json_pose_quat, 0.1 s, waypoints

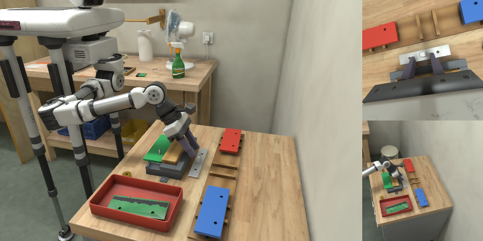R 723 -281 53, 55 2 -84, 3 -100 0, 36. Base. Camera 923 -956 522, -30 84 -46, 94 33 -2
{"arm": {"position": [0.723, -0.281, 0.053], "rotation": [0.006, -0.958, -0.015, -0.286], "gripper": 0.036}, "base": [0.000, 0.000, 0.000]}

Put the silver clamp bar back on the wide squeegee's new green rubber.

{"arm": {"position": [0.727, -0.282, 0.045], "rotation": [0.008, -0.958, -0.012, -0.285]}}
